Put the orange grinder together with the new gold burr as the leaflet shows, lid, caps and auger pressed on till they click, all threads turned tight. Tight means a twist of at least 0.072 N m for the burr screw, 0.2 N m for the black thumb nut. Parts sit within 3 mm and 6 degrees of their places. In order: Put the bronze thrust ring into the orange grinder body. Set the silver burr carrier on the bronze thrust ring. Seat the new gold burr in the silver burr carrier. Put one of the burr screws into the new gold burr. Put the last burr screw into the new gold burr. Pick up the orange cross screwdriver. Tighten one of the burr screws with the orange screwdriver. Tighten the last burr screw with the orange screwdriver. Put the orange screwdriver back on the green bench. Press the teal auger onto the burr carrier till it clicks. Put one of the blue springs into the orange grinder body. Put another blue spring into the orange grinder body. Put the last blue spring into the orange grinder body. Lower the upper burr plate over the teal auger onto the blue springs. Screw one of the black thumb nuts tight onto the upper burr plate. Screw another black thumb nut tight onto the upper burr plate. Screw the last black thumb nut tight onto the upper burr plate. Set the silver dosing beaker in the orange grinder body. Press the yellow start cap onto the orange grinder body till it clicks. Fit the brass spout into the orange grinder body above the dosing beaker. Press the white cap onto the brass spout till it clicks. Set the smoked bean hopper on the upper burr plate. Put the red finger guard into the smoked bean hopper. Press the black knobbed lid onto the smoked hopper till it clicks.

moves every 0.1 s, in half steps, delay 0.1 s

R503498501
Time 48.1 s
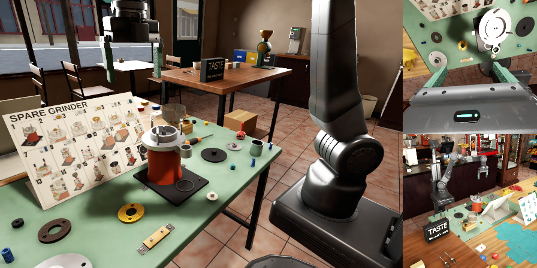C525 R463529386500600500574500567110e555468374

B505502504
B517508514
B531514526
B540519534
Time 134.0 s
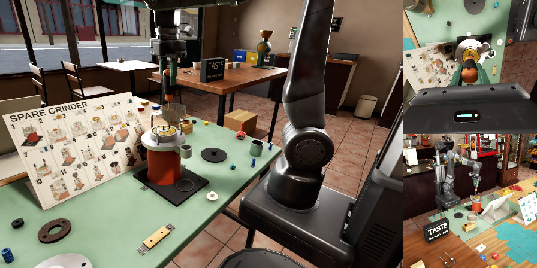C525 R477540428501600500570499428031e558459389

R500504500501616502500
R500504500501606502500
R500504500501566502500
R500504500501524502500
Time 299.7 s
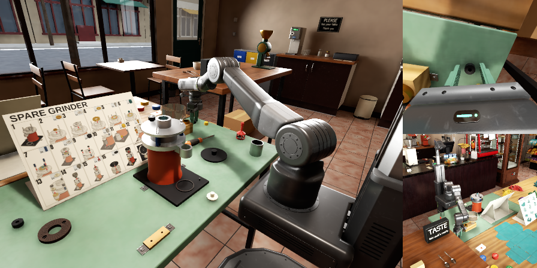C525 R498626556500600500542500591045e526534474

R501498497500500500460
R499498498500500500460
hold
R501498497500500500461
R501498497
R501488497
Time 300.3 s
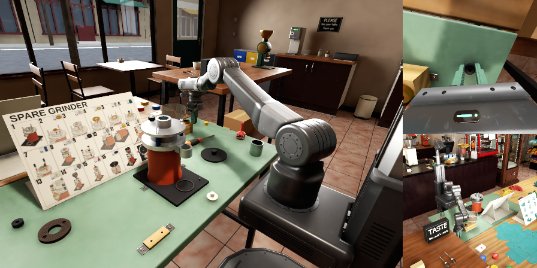C525 R498626556500600499542500591025e526535474

R499468496502498499500
R498442490503488501500
R499418479500474500500
R498406460500460500500
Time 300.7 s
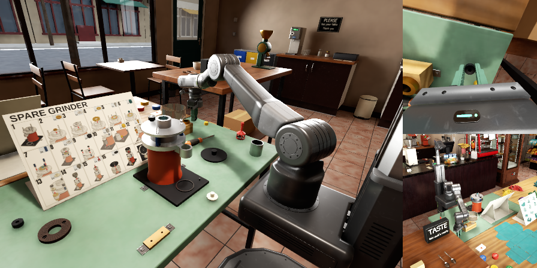C525 R498620556500600500539500592025e526530473

R495406440500448500500
R495410423500442500500
R495416412499438498500
R494424404499432498500
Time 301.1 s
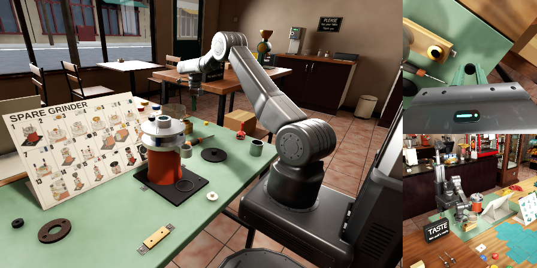C525 R497600544500600501503499600025e528509462

R493432400497428499500
R492438398498426501500
R491442397500424500500
R492444392500422500500
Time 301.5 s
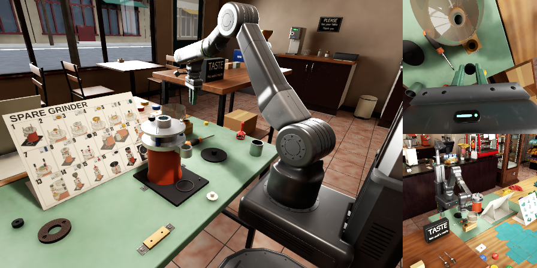C525 R495585523500600500450500587025e531489446

R491448390497422499500
R493452390497420499500
R493454390500420500500
R493456390500420500500
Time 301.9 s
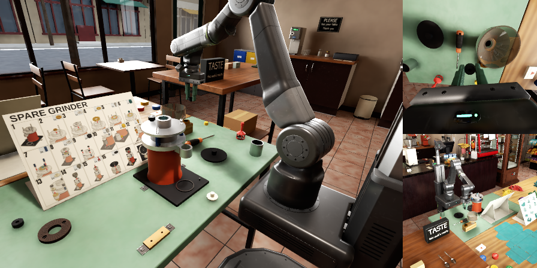C525 R493574499500600500410500543025e537475427

R492460388498422501500
R491464386498424501500
R491466386500424500500
R491468386499426498500
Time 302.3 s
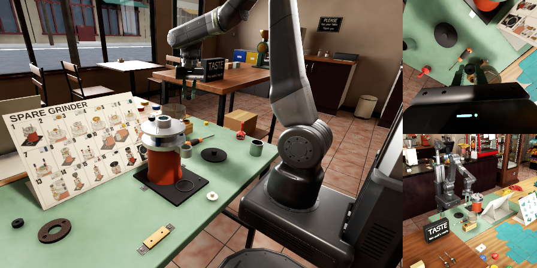C525 R491565474500600500401500484025e545466410

R491472384497430499500
R491478384498436501500
R493482383498440501500
R493494390498446501500
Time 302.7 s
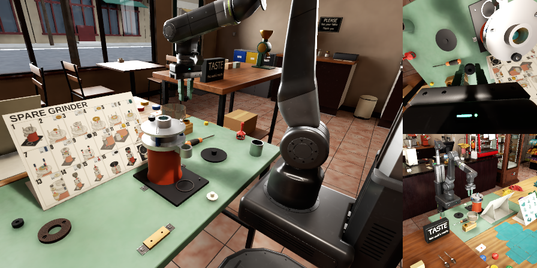C525 R489559449500600501423500436025e554461396

R493512400498454501500
R492528428498466501500
R496538465498482501500
R499532492
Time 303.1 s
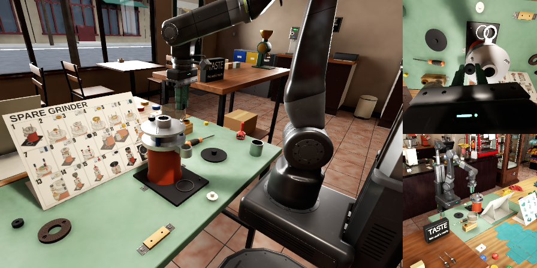C525 R488561428500600500450500413025e560459389

R501516502500500500500
R501502502
hold
hold
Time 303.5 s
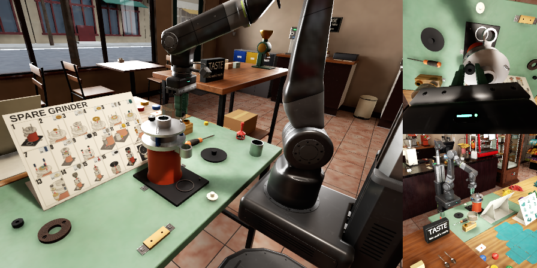C525 R488566427500600500453500412025e558459390

hold
hold
R501502502
hold
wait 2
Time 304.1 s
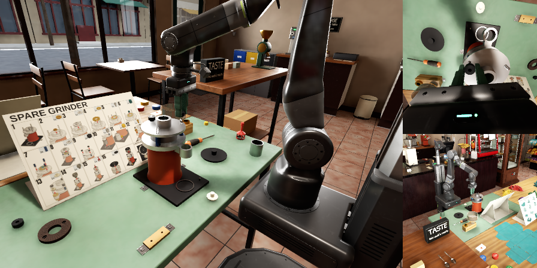C525 R488566427500600500453500412025e557459390

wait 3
R503504501
R503510501
R500512500
R500512500
R502512499
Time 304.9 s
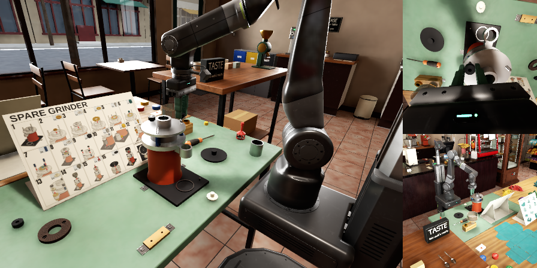C525 R488568427500600500453500412025e556460390

R502512499
R502518499
R502516499
R500510500
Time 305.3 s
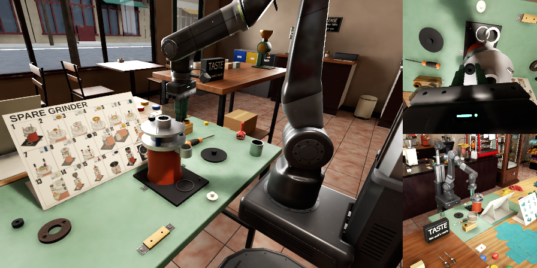C525 R488571427500600500453500412025e555460391

R500506500
hold
hold
R500500500500546500500
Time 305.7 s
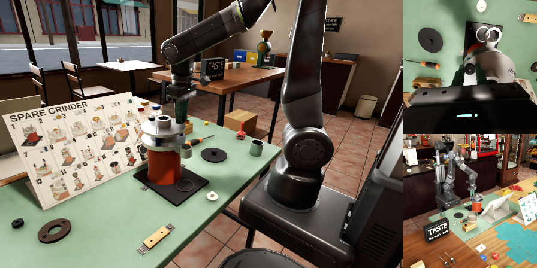C525 R488572427500600500453500412025e554460391

R500500500500592500500
R500500500500608500500
R500500500500610500500
R500500500500610500500
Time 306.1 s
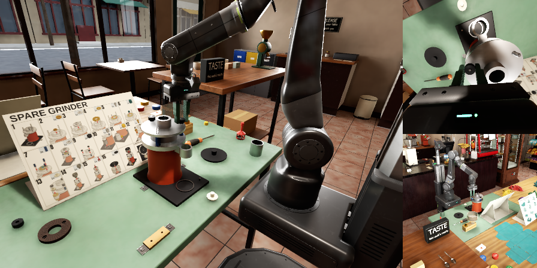C525 R488572427500600500409500459025e554460391

R500500500500610500500
R500500500500610500500
R500500500500610500500
R500500500500610500500
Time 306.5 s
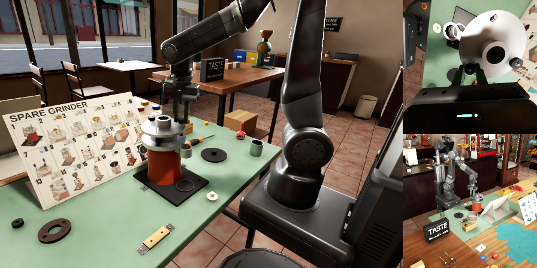C525 R487573427500600500405500531025e554460391

R501500502500610500500
R501500502500610500500
R501500502500610500500
R501500502500610500500
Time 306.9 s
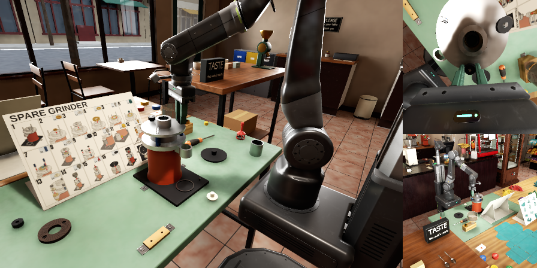C525 R487573427500600500460500592025e553460391

R501500502500610500500
R503500501500610500500
R503500501500610500500
R502500499500610500500
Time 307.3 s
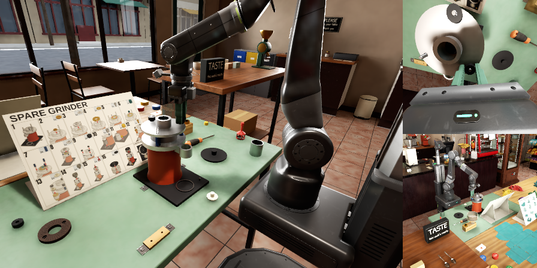C525 R487573427500600500541500591025e553460391

R502500499500610500500
R502500499500610500500
R502500499500610500500
R502500499500610500500
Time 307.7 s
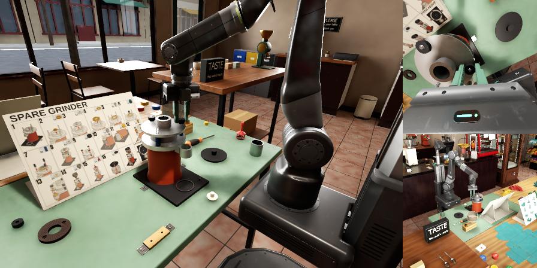C525 R487573428500600500595500530025e553460391

R502500499500610500500
R502500499500610500500
R502500499500610500500
R502500499500610500500
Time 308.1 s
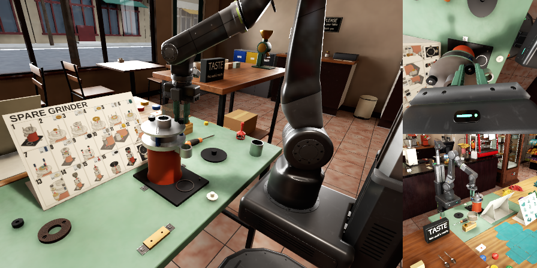C525 R488573428500600500586500449025e554460391

R502500499500610500500
R500500500500610500500
R500500500500602500500
R500500500500562500500
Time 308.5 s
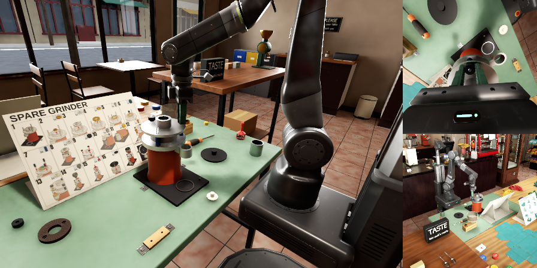C525 R488573427500600500519500402025e554460391

R500500500500522500500
hold
hold
R500500500500500500510
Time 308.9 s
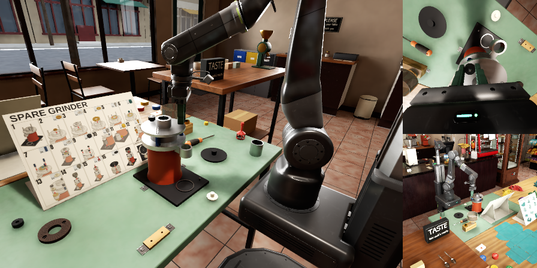C525 R488573427500600500491500400025e554460391

R500500500500500500507
hold
hold
R502500499500492500500
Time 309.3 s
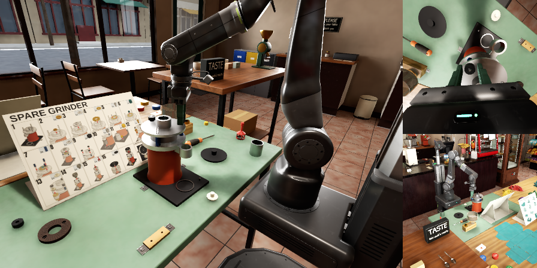C525 R488573427500600500491500400031e553460391

R502500499500450500500
R503500501500406500500
R501498502500388500500
R500498500500384500500
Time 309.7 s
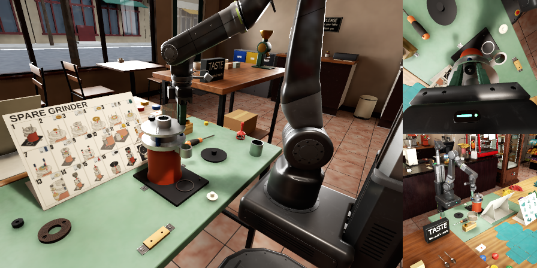C525 R488573427500600500538500407032e553460391

R500500500500382500500
R502500499500382500500
R502498499500384500500
R502498499500384500500
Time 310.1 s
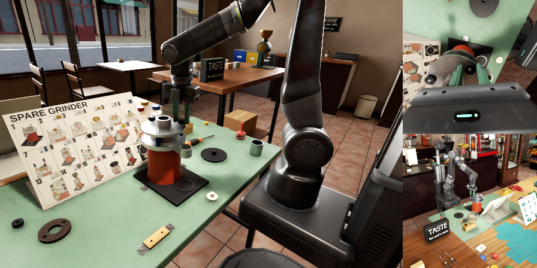C525 R488573427500600500596500472032e553460391

R500500500499384498500
R500500500499384498500
R500500500500382500500
R502498499500382500500
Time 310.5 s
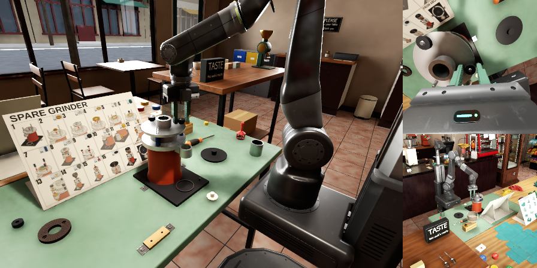C525 R487573427500600500582500557032e553460391

R502498499500384500500
R502500499500384500500
R503500501500384500500
R503498501500384500500
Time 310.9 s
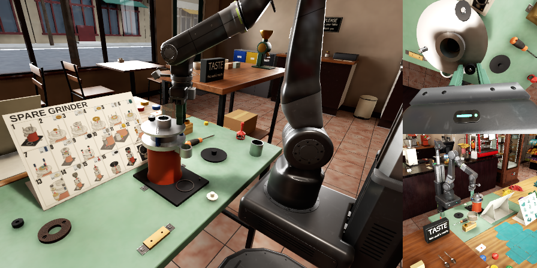C525 R488573427500600500508500600032e553460391

R500498500500384500500
R500500500500382500500
R502500499500382500500
R502500499500384500500
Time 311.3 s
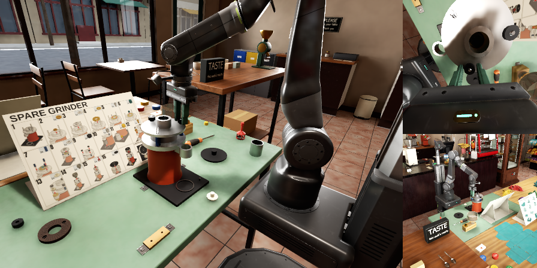C525 R487573427500600500427500568032e553460391

R502498499500384500500
R500498500500392500500
R500500500500432500500
R502500499
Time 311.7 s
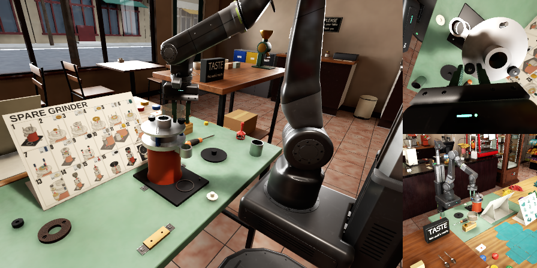C525 R487573427500600500400500494032e553460391

hold
hold
R500500500500500500468
hold
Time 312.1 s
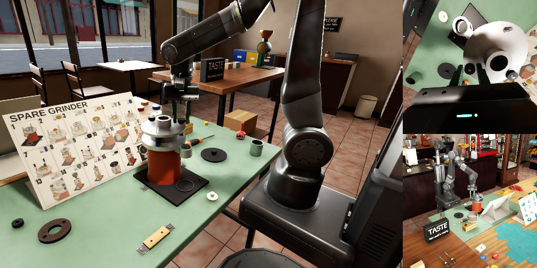C525 R488573427500600500401500490032e553460391

hold
R503498501
hold
hold
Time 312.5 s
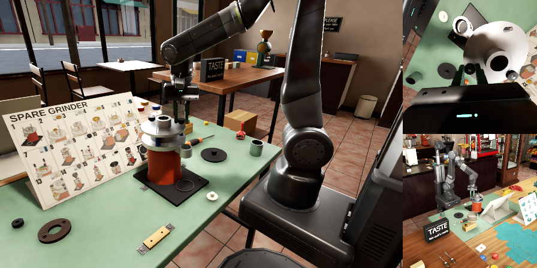C525 R488573427501600500401501490025e553460391

R500498500501508502500
R500498500501550502500
R503498501501594502500
R503498501501612502500
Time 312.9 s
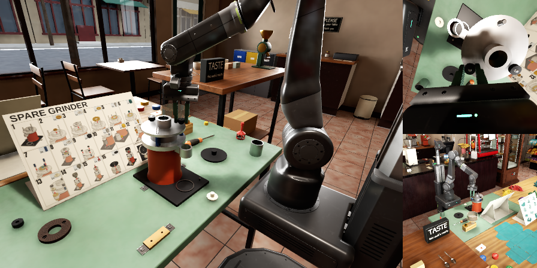C525 R488573427500600500401500516025e553460391

R503498501501616502500
R503498501500618500500
R503498501500618500500
R503498501502616499500
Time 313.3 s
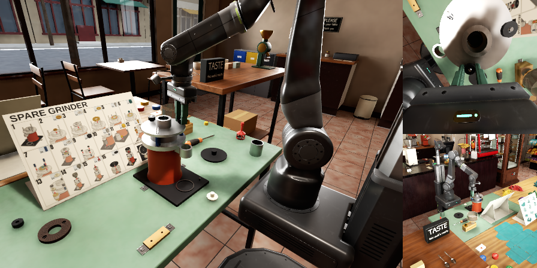C525 R488573427500600500450500587025e553460391

R503498501502616499500
R503498501500616500500
R503498501500616500500
R503498501502618499500
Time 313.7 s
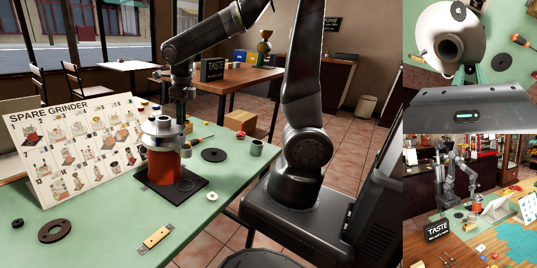C525 R488573427500600500536500593025e553460391

R503498501502618499500
R503498501500616500500
R503498501500616500500
R502498499500616500500
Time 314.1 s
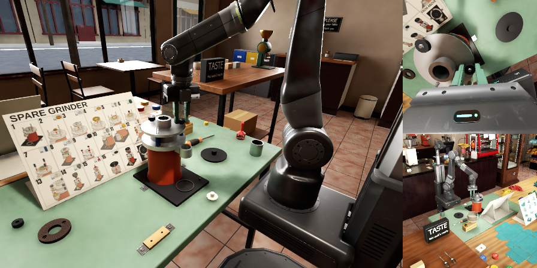C525 R488573427500600500595500531025e553460391

R502498499500616500500
R502498499499618498500
R502498499499618498500
R502498499500616500500
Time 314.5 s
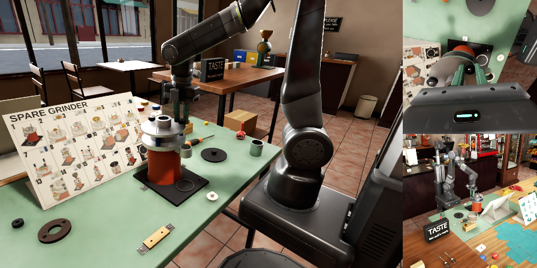C525 R488573427500600500583500445025e553460391

R502498499500616500500
R502498499500616500500
R503498501500608500500
R503498501500568500500
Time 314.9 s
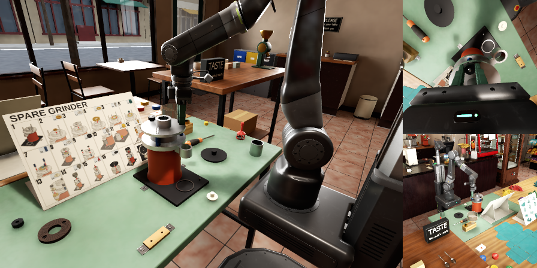C525 R488573427500600500502500400025e553460391

R502498499500524500500
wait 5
R502496499
hold
hold
R502496499500500500510
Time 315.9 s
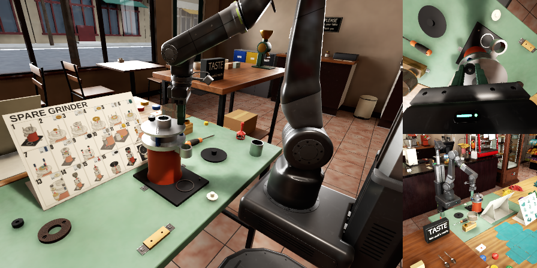C525 R488573427500600500491500400025e553460391

R502496499500500500507
hold
hold
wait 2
R503500501500474500500
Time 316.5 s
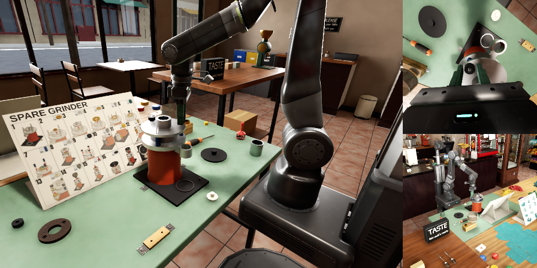C525 R488573427500600500491500400032e554460391

R503500501500426500500
R502500499500394500500
R502500499500384500500
R502500499500384500500
